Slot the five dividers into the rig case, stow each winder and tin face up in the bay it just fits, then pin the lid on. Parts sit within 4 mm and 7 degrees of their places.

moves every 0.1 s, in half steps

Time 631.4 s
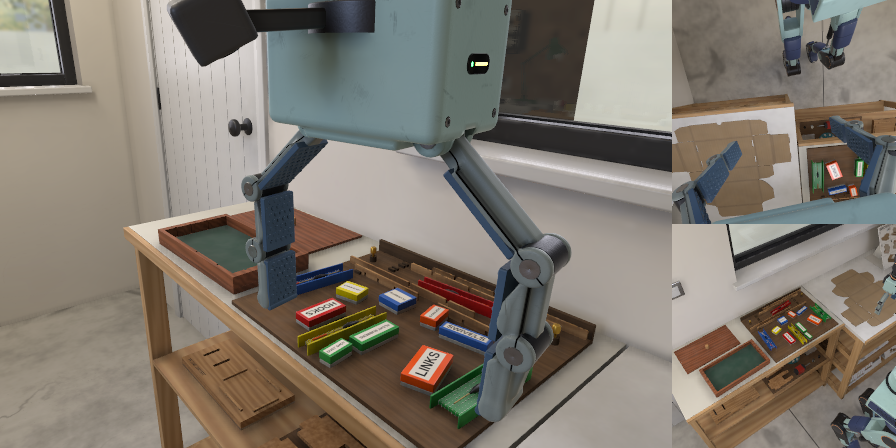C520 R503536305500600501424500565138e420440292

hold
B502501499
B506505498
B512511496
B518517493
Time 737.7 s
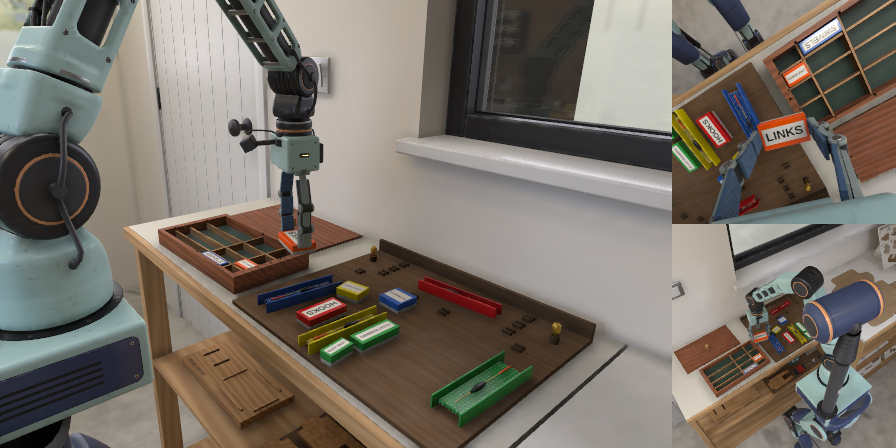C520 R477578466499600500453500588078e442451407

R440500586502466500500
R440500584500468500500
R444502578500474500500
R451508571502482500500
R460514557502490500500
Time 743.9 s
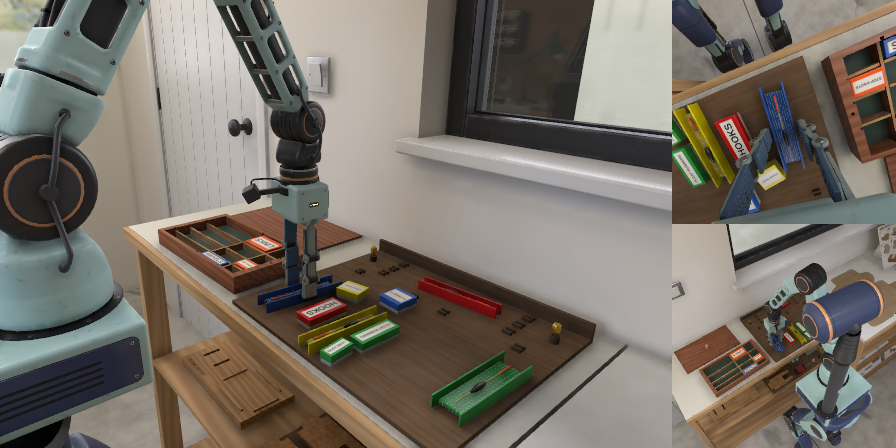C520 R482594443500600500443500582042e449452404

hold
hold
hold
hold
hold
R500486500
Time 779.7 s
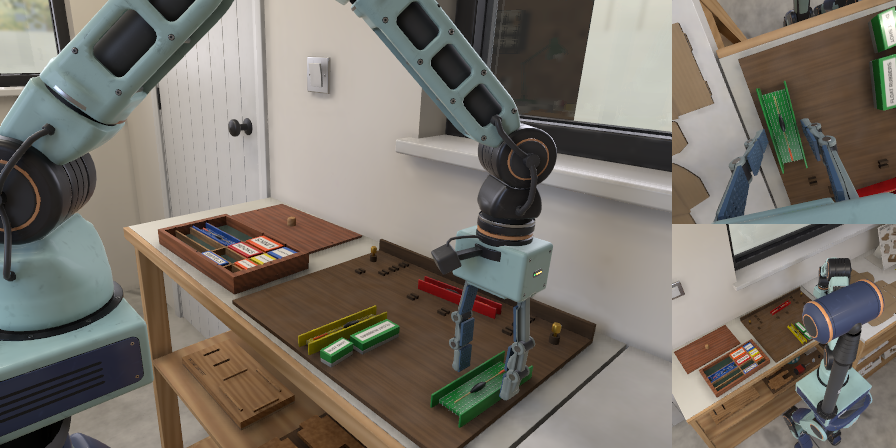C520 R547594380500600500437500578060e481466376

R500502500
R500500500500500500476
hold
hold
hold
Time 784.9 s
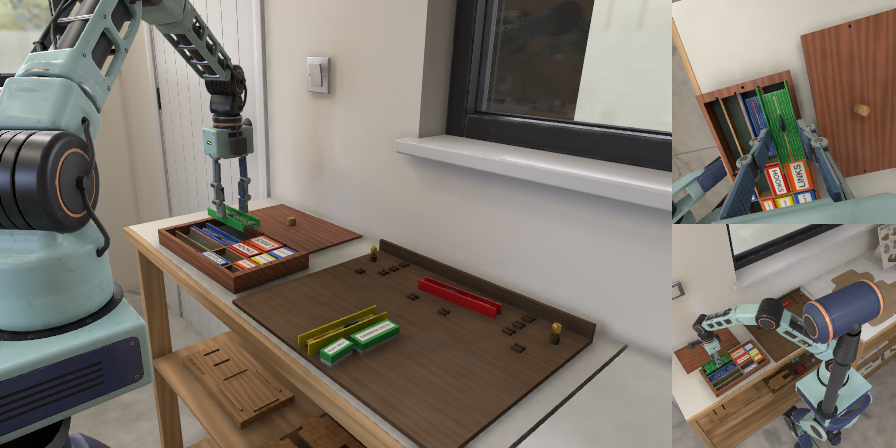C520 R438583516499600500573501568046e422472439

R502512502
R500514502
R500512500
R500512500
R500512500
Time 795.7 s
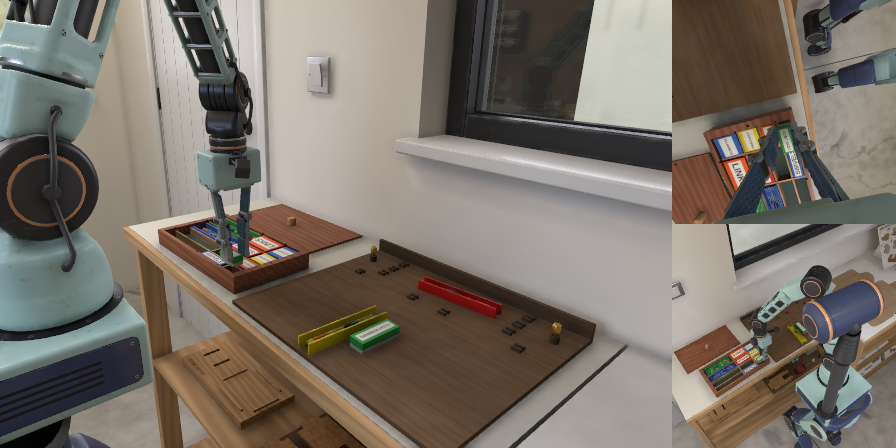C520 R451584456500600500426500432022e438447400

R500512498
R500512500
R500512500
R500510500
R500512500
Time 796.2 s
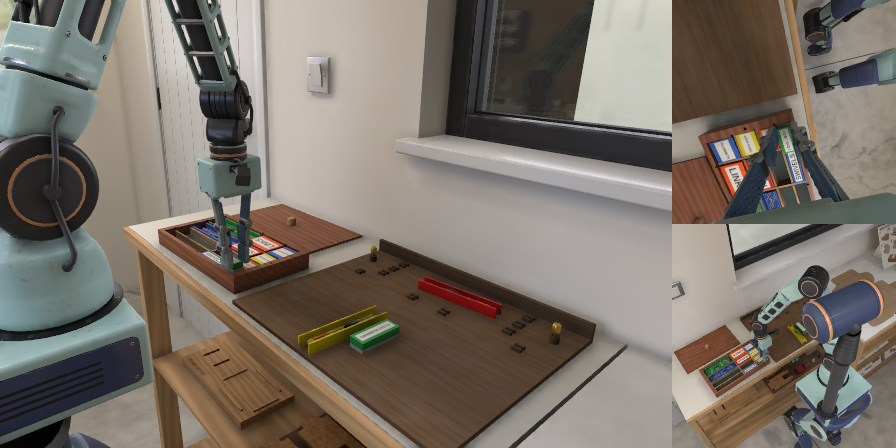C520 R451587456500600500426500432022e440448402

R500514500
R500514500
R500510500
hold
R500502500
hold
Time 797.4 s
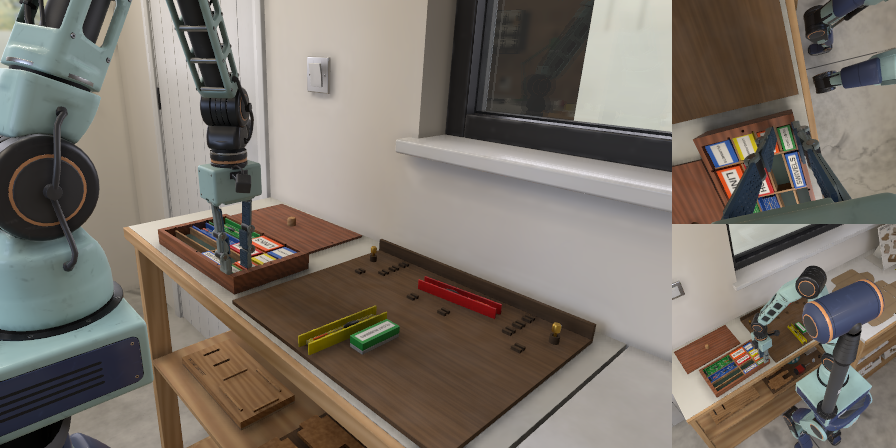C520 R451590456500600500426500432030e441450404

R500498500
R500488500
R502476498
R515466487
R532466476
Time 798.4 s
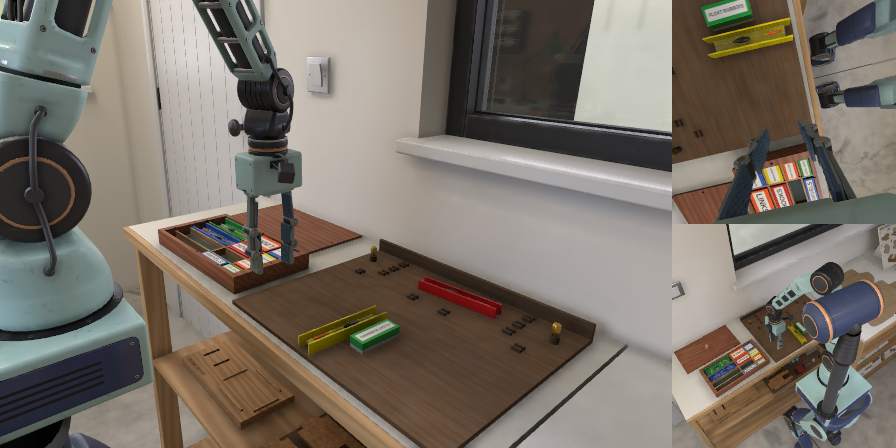C520 R473582440500600501425500433058e441445391

R585500436498502500534
R585500436
R585500436498502498514
R585500436500504498500
R583500438
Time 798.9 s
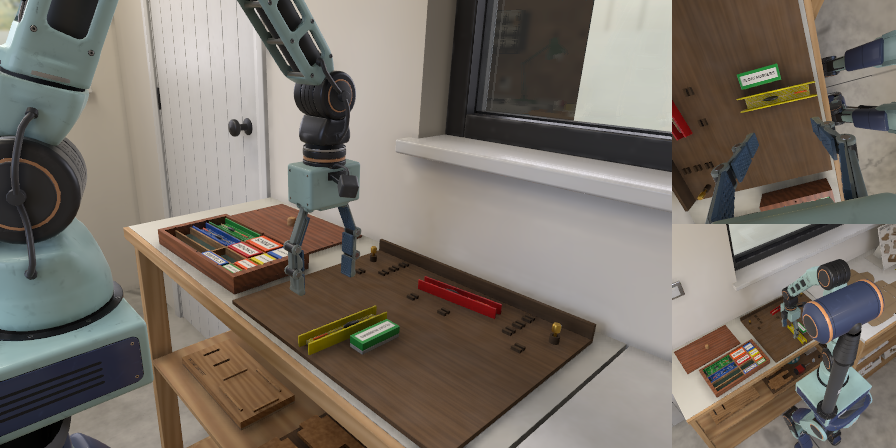C520 R496582422500600501424500435091e449446385

R579502439498502500500
R572504445
R559506456
R547510463
R530514476
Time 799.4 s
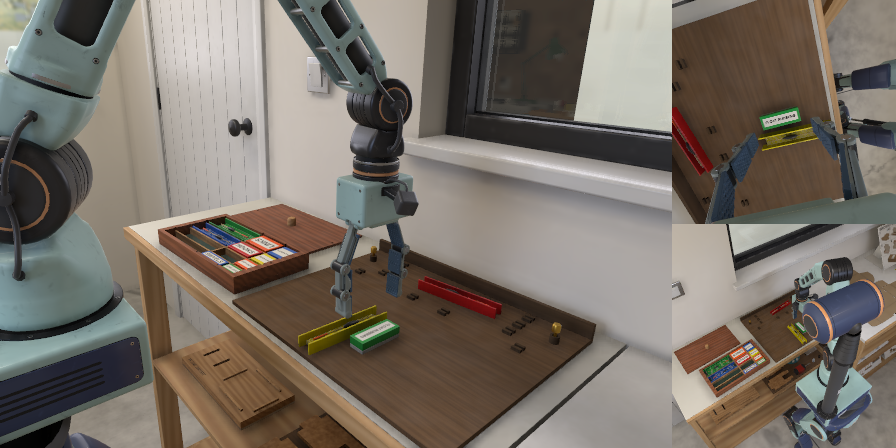C520 R512584409499600500424500436091e458450381

R519514487
R508510495
hold
hold
hold
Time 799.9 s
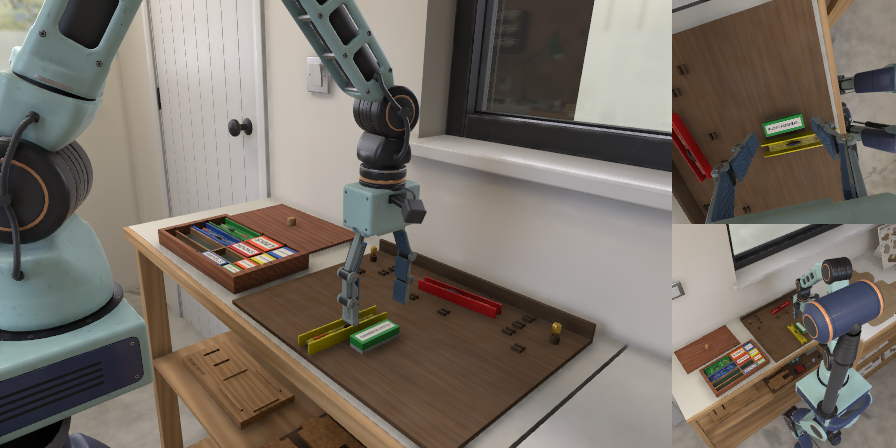C520 R514585408500600500424500436091e460451381

R500510502
R500522502
R500534502500502500500
R500538500
R500530500
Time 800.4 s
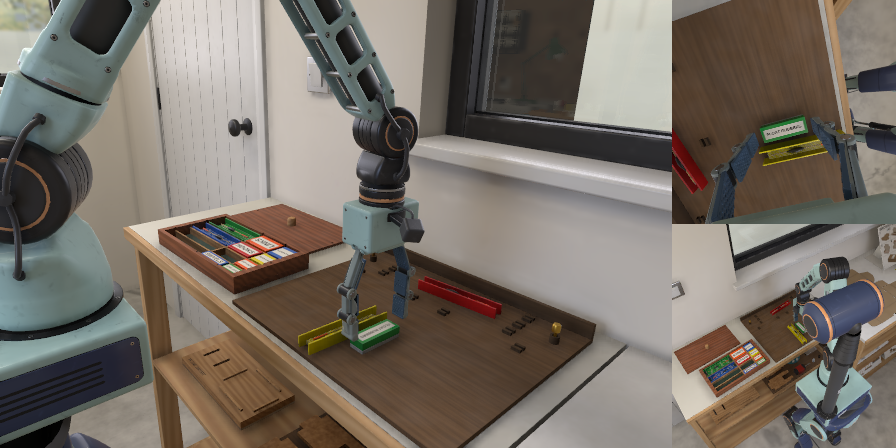C520 R514593409500600500423500436091e465454382

R500520500
R500512500
hold
hold
R500498500500500500477
hold
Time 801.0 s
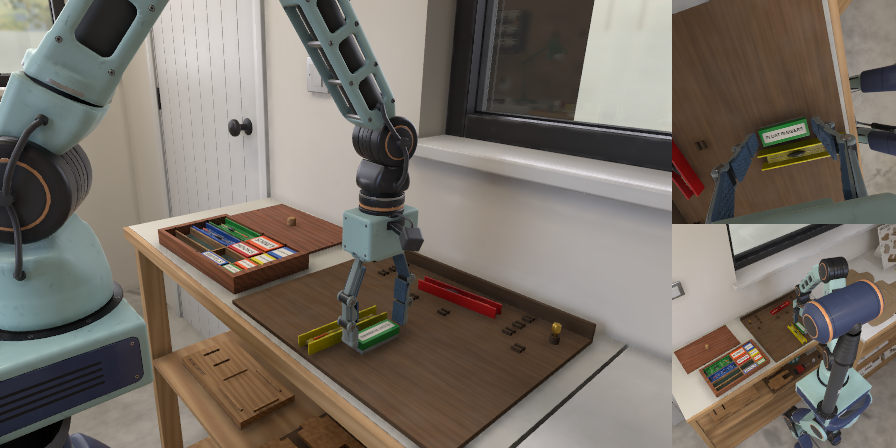C520 R514595409500600500423500436091e466455383

hold
hold
hold
hold
hold
hold
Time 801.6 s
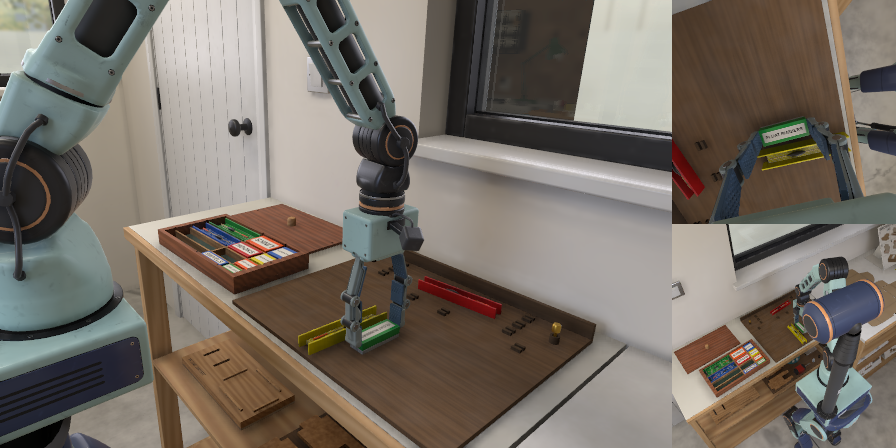C520 R514595409500600500423500436078e466455383

R500488500
R500472502
R496454504
R489444507500502500500
R470442526500508500500
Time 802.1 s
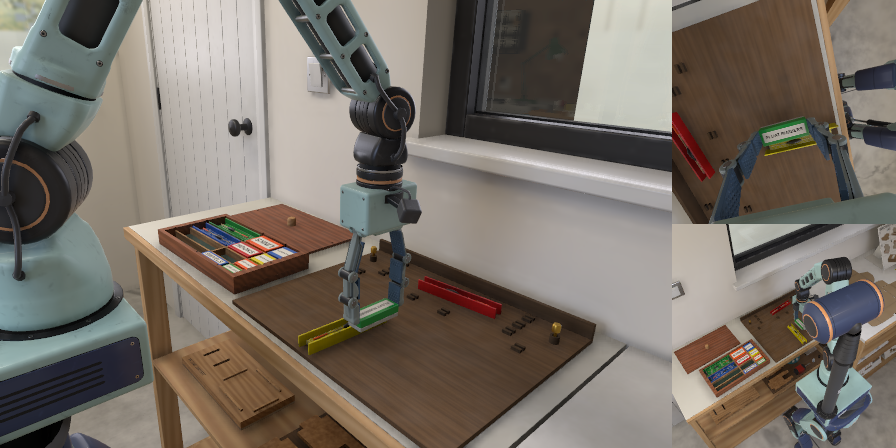C520 R513586410500600500423500437078e460451381

R453448547500516500500
R442468558500526500500
R440486558500534502500
R442496554500538502500
R446500552500538500500
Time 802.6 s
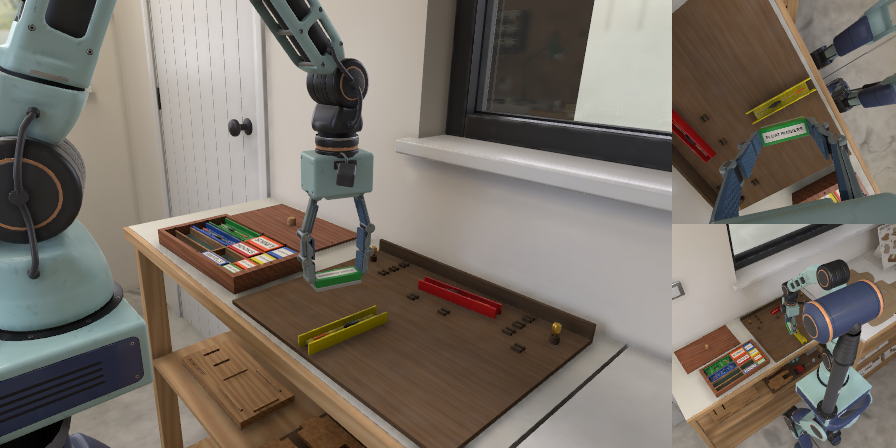C520 R497578425500600499408500462078e448446385

R448502550502538500500
R450500551502536500500
R448498550502536502500
R448500550502538502500
R448500548502538500500
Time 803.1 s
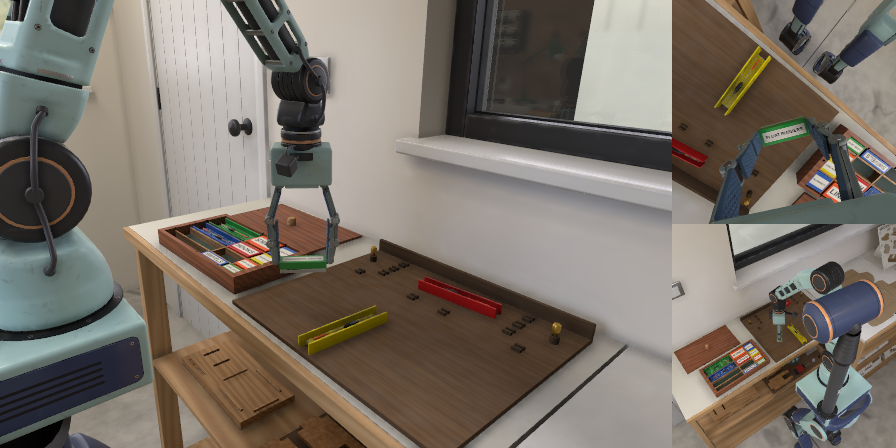C520 R484578438500600500400500493078e443446390

R448500548500538500500
R448500550500538500500
R448500550502538500500
R448500550502538500500
R448500550502536502500
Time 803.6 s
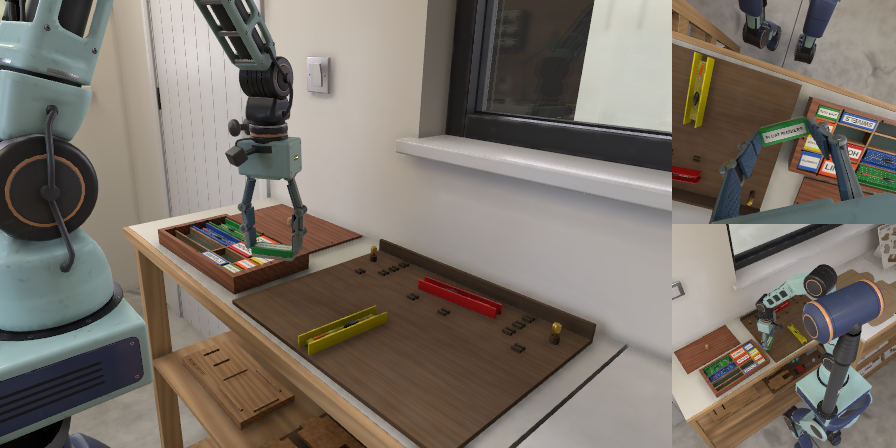C520 R468578452500600500405501532078e439446396

R448500550502536502500
R448500550502538500500
R448500550500538500500
R446500550500536500500
R444504554502534500500
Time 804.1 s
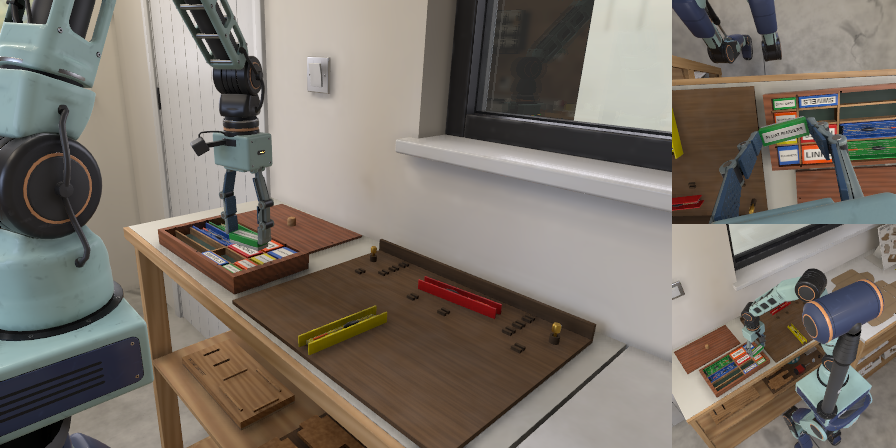C520 R455578465500600499420501560078e434448404

R442506556502532500500
R448514550502522502500
R457520541502512502500
R472524526502506500500
R487522513
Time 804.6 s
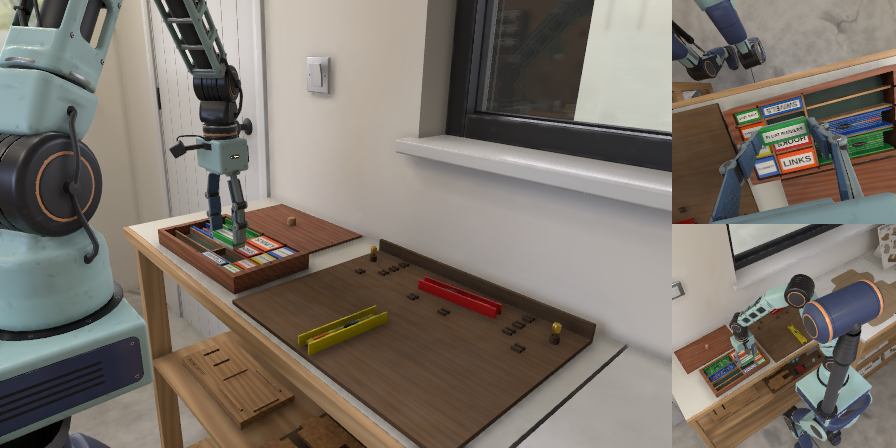C520 R443583477500600500433500574078e431452413

R496512504
hold
hold
R500500500
R500502500
R500508500500502502500
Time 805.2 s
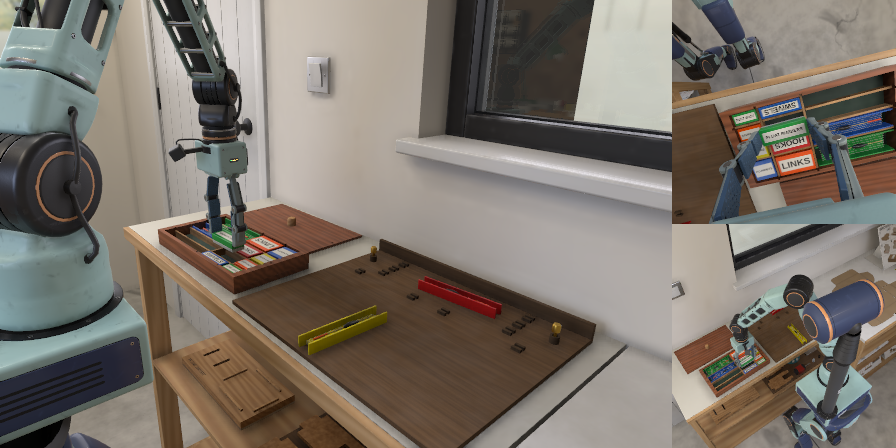C520 R442584477500600501432500574078e431453414

R498512500
R500514500
R500512500
R500512500
R500512500
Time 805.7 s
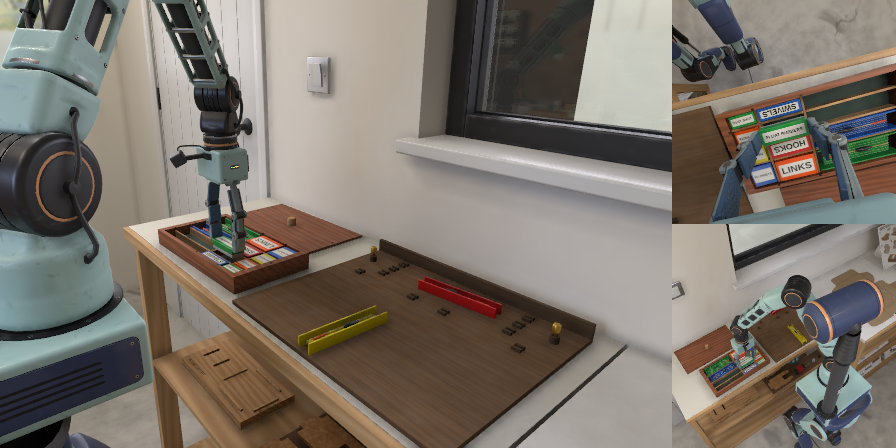C520 R442587477499600500433499574078e432454417

R500514500
R500514500
R500516500
R500516500
R500510500
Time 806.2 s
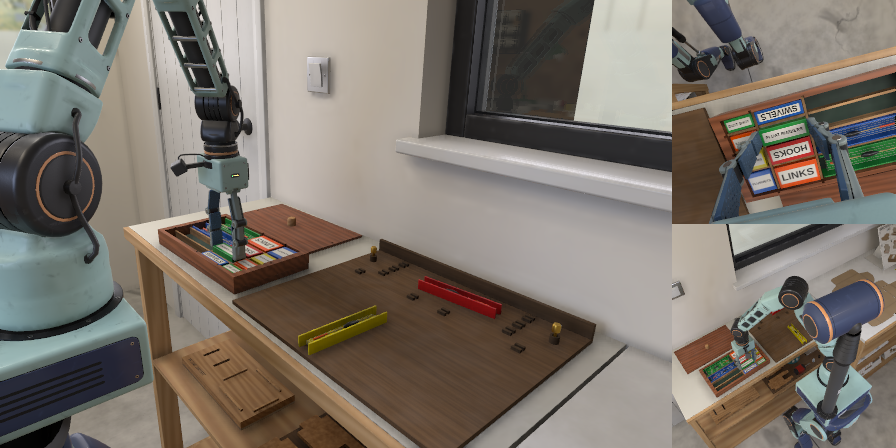C520 R442591477499600500433499574078e433456419

hold
hold
R500500500500500500510
R500500500500500500508
hold
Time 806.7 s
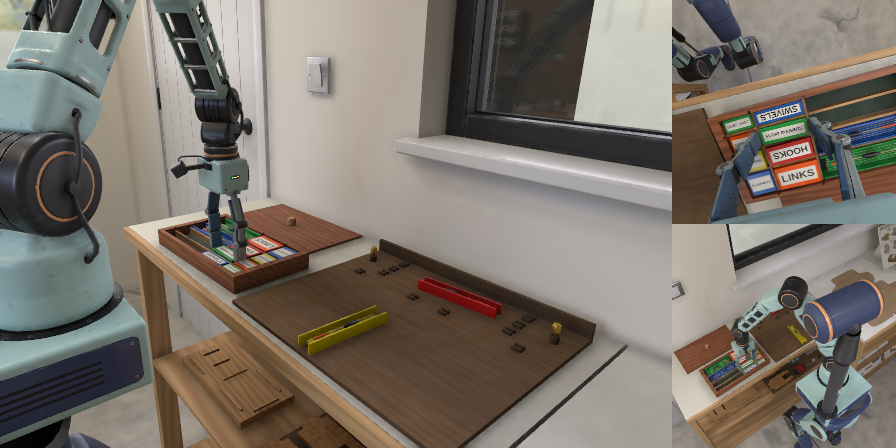C520 R442592477499600500433499574087e433456419

hold
R500498500
R500488500
R500476500
R509464491
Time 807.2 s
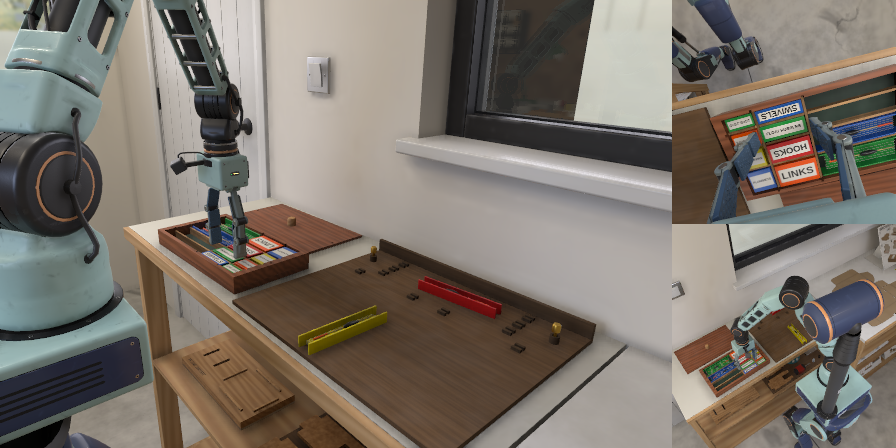C520 R442590477499600500433499574086e432455418

R522460478
R539468459
R554478442498502500490
R565490431
R569496427500502500479
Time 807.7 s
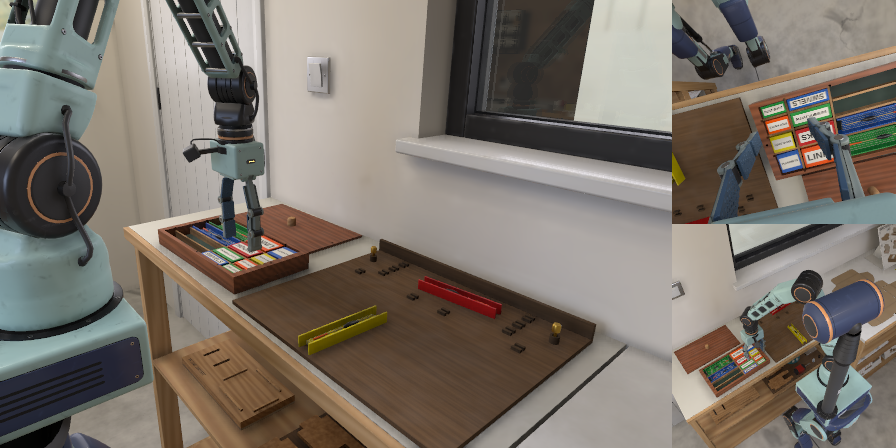C520 R454582465499600500434499575076e434449406

R572500425500502500500
R572500425498504500485
R572500425
R572500423498504500483
R572500423
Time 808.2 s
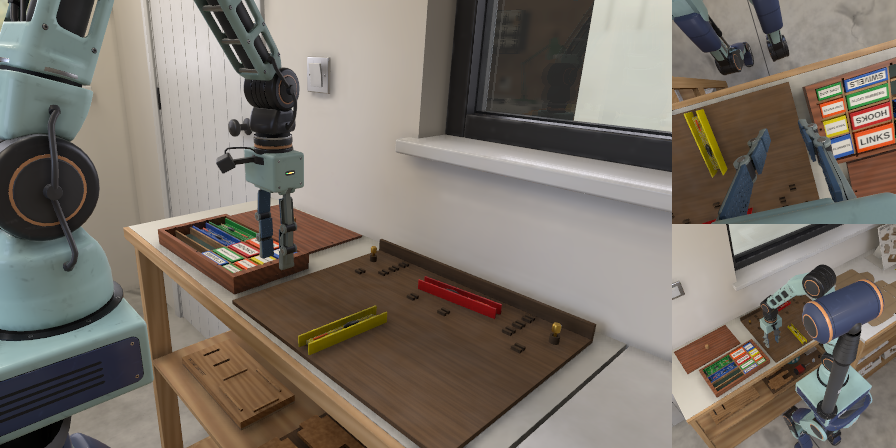C520 R473582444499600501436499577047e439446396

R570502425498502498500
R572500425498504498500
R571500427
R567500431
R561504436498502500500
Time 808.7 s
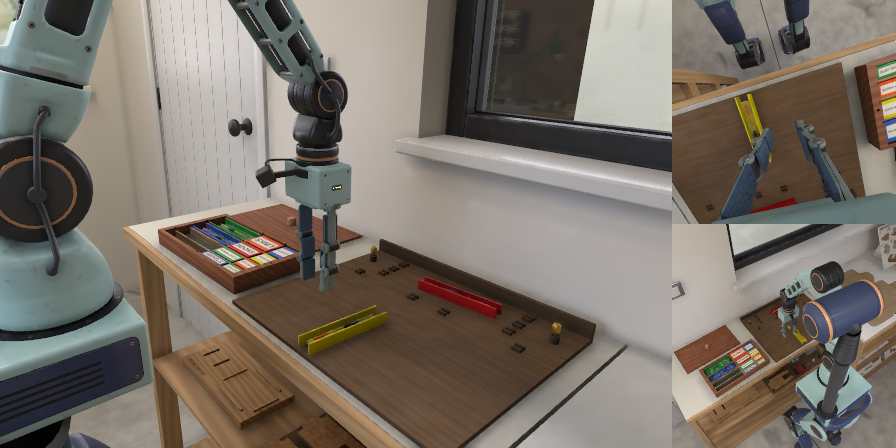C520 R492582424500600500438499578041e445446390

R548506447
R539510457
R528512472
R517512485
R506508494
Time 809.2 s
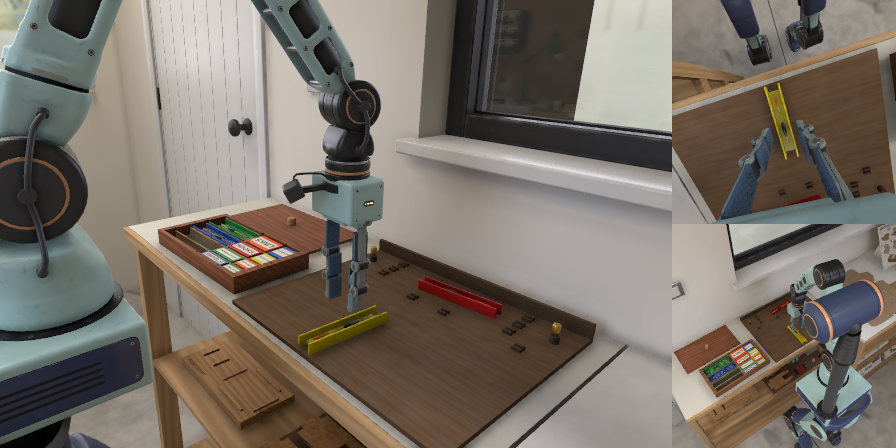C520 R502585414499600500438500579041e451448389

hold
hold
hold
R498510498
R498522498
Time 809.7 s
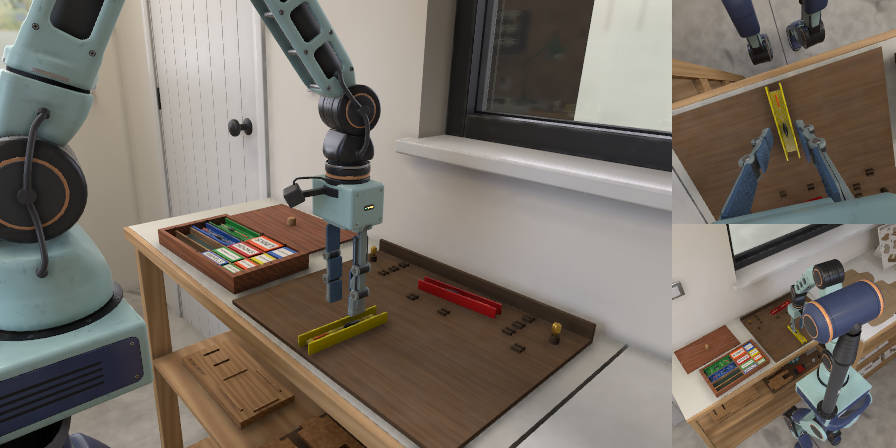C520 R502586414500600500438500579041e451448389

R500532500
R500536500
R500530500
R500522500
hold
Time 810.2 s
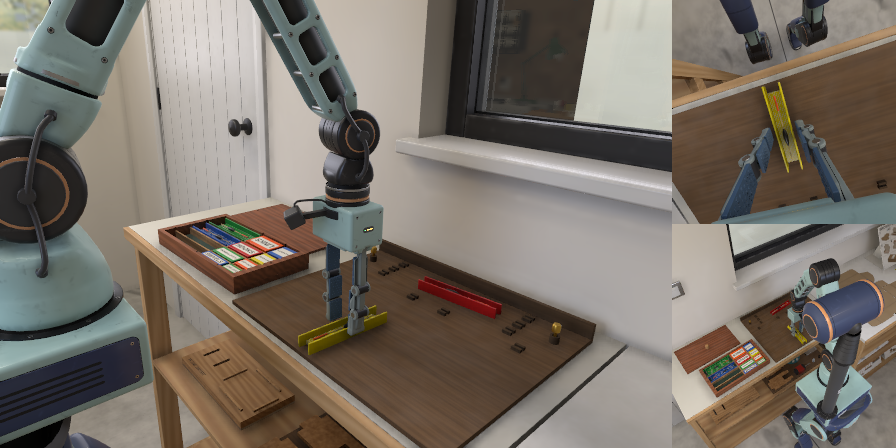C520 R502594414500600499438500579041e456451392

hold
R500500500
R500502500502500500477
hold
hold
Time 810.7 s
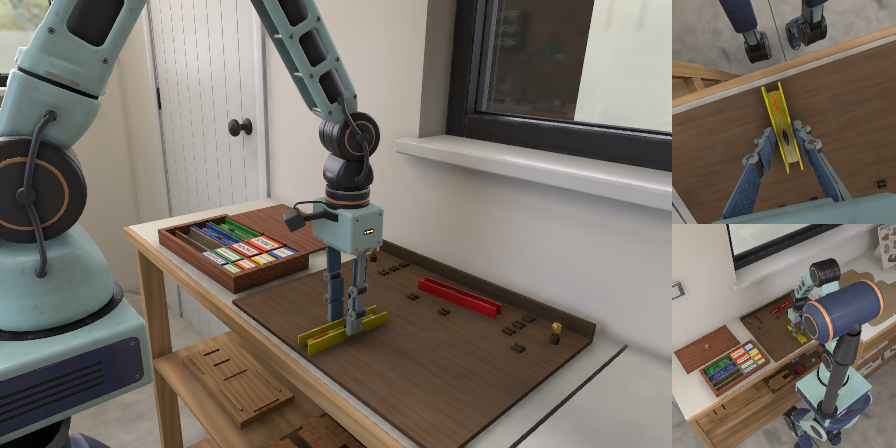C520 R502594414500600500438499579029e457452392

hold
hold
hold
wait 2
R500486500
R498472500
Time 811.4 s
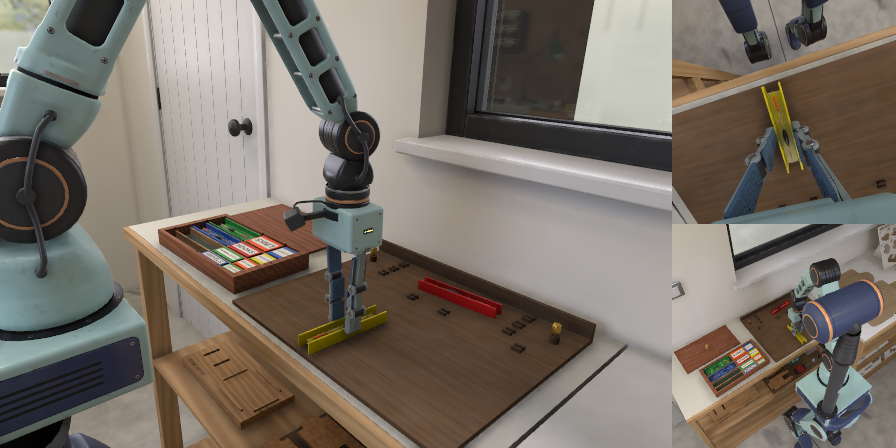C520 R502593414500600500438499579028e456451391

R496458502
R493448508
R478444524498496500500
R459450543498490500500
R444468560500480500500
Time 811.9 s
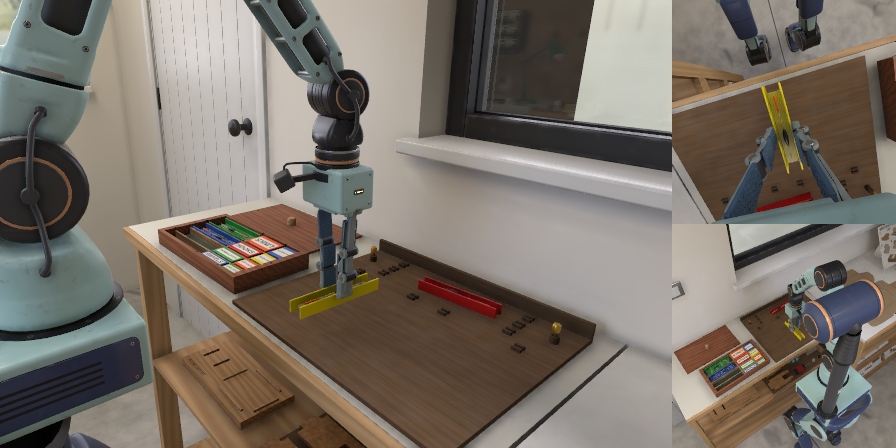C520 R497580419500600500435500576028e445446388

R437486568500472500500
R439496566500466502500
R446498560500464502500
R448500556502464502500
R448502554502464500500
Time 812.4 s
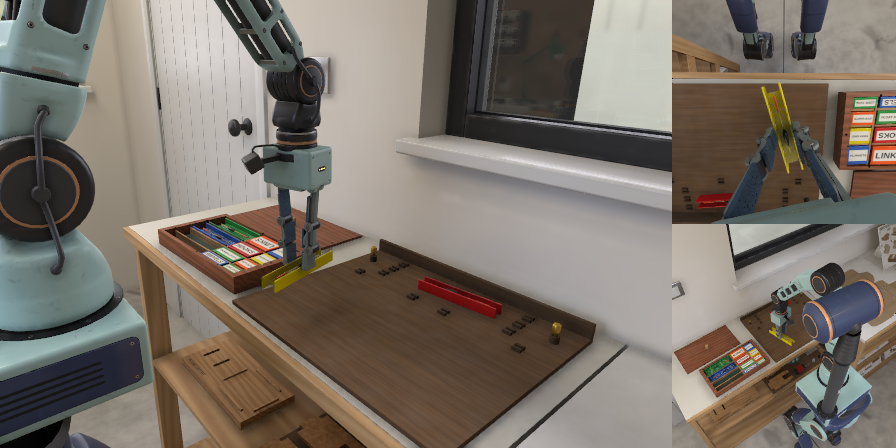C520 R481578436500600500415500553028e440445391

R448500554502464500500
R450500555500464500500
R450500555500464500500
R450500555500464502500
R448500554502464502500
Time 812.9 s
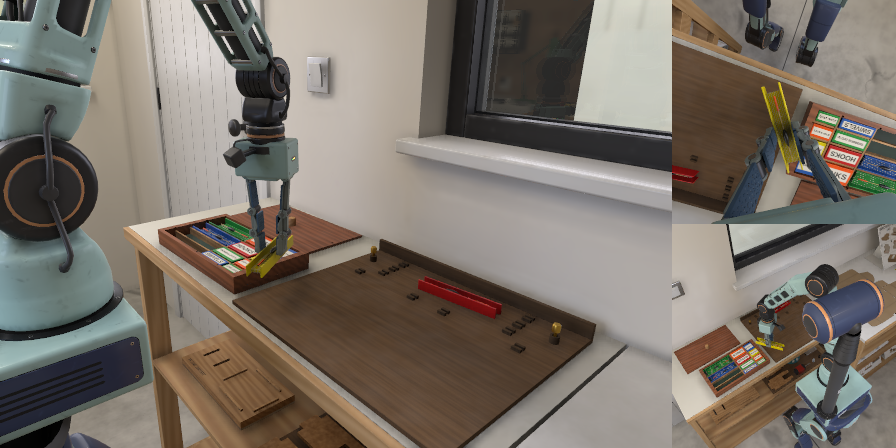C520 R467578451500600500402500521028e438446396

R448500556502464500500
R448500556502464500500
R448500554500464502500
R450500555500466500500
R450500555500466500500
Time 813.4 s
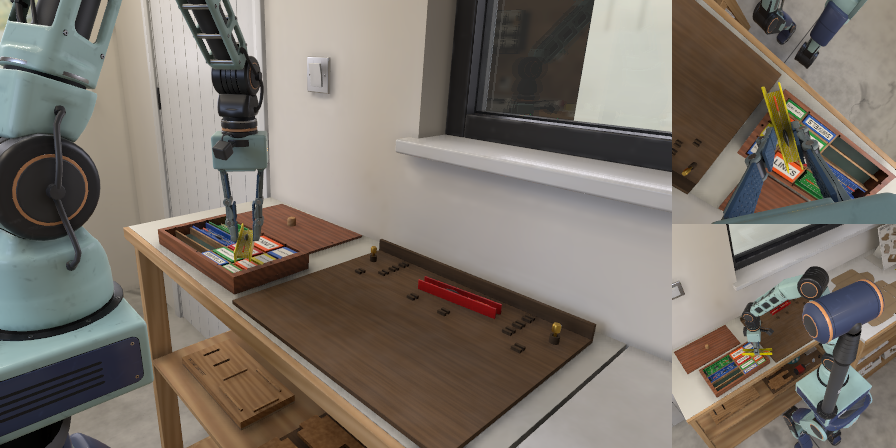C520 R453578466500600500401500488028e438448403

R448500554502464500500
R450500555502464500500
R450500555502464502500
R448500556500464502500
R446500558500464500500
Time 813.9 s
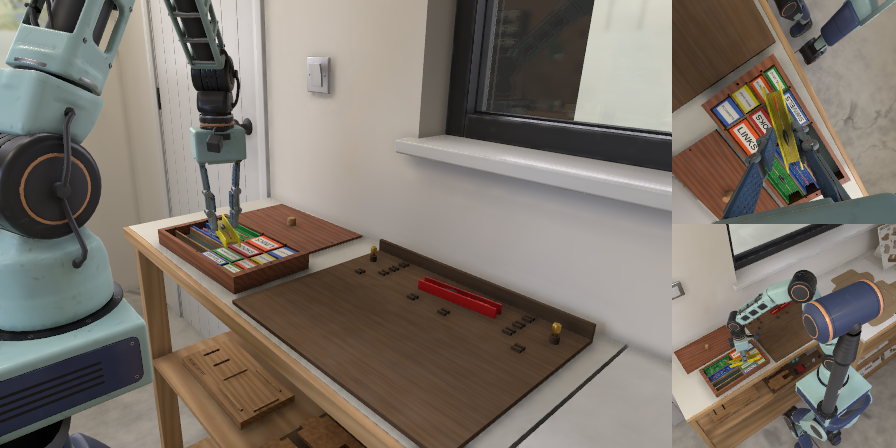C520 R439578481499600500411499455028e438453412

R446500560502466500500
R441502562502470500500
R444506560500476500500
R450512553502484500500
R463518539502492500500
